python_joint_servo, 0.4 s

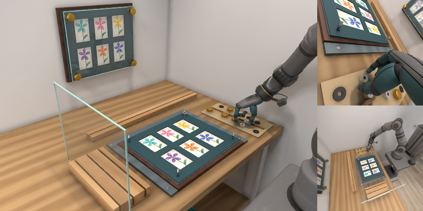R joints 51 27 3 110 49 50 -118, 393 -221 26, 0 0 -100, 83 56 0, 16, tips 13 19 104, 13 59 106, 5 37 62. Torso joints 531. Base. Camera 7 580 511, 64 -62 -45, -68 -73 2
arm.servo_j([0.897, 0.477, 0.049, 1.919, 0.855, 0.869, -2.064])
arm.gripper.move(0.016)
arm.move_thumb(0.013, 0.019, 0.104)
arm.move_index(0.013, 0.059, 0.106)
arm.move_middle(0.005, 0.037, 0.062)
torso.move(0.531)
base.move(0.000, 0.000, 0.000)

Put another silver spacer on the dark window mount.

arm.servo_j([0.900, 0.494, 0.053, 1.922, 0.865, 0.855, -2.083])
